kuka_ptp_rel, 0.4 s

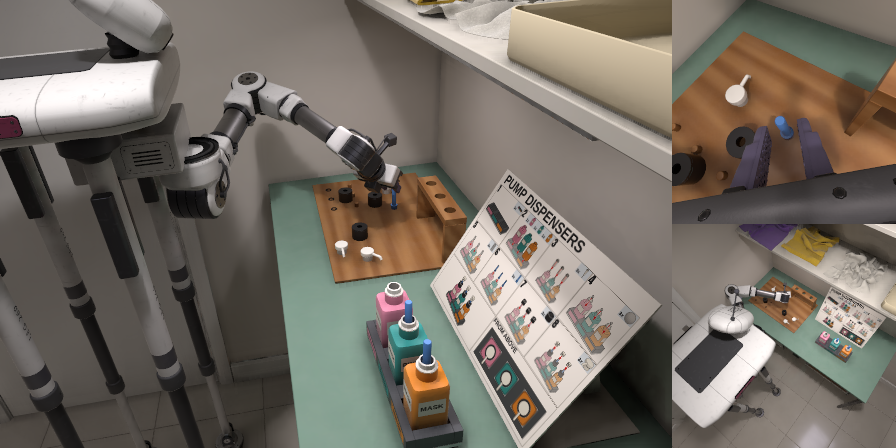R joints -71 110 94 130 121 87 -109, 715 153 87, 49 51 -71, 71 -70 -1, 28. Torso joints 585. Base. Camera 406 -1012 703, 11 85 -52, 98 -17 -6

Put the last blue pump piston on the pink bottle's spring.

PTP_REL {A1 -1.26, A2 -3.44, A3 -6.42, A4 -15.88, A5 -26.30, A6 -1.43, A7 25.21}
